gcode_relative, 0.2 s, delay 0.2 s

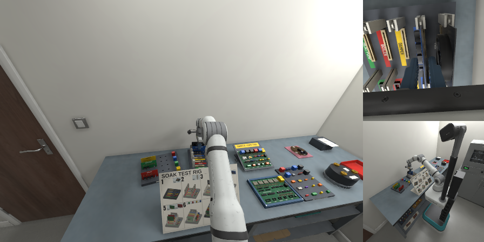R 743 -121 120, 0 1 -100, 100 -9 0, 16. Base. Camera 14 136 791, 86 -13 -49, -15 -99 0

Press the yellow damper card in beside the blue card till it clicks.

G91 G1 X-1.9 Y25.2 Z13.0 A0.0 B-0.1 C0.5 S16.4
